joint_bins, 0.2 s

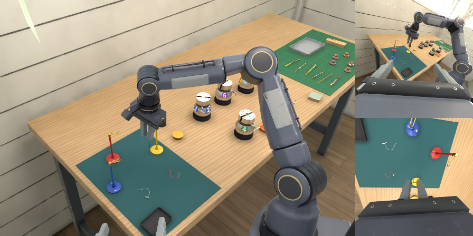R joints 34 34 47 79 -50 80 -49, 533 -324 142, 8 -6 -100, 91 -40 9, 17. L joints 12 11 5 105 56 74 80, 432 102 283, 12 -95 -28, -95 -19 23, 110. Torso joints 481. Camera 274 451 880, 16 -76 -63, -98 -22 2

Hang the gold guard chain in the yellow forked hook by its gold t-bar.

126 138 132 113 120 147 105 31 128 128 128 128 128 128 128 255 128
